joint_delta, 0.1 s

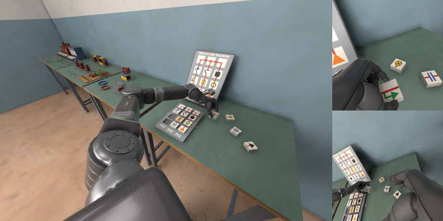R joints 73 41 -35 108 -90 73 -100, 461 -61 372, -22 87 -45, 97 14 -20, 96, tips 15 -12 123, 21 106 124, 4 106 125, -13 107 122, -28 104 102. L joints 65 67 -68 87 86 -38 34, 573 351 80, 11 -50 -86, -99 -17 -3, 24, tips 15 -20 124, 15 -73 125, 6 -45 63, -10 -43 56, -22 -42 51. Torso joints 296. Base. Head 57 39. Camera 57 73 547, 40 65 -64, 84 -54 -3

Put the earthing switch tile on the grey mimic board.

R500500500499500500500500 L469523542455689452235485t501481496i502519496m500500500r500500500l500500500 B500500500 E499500
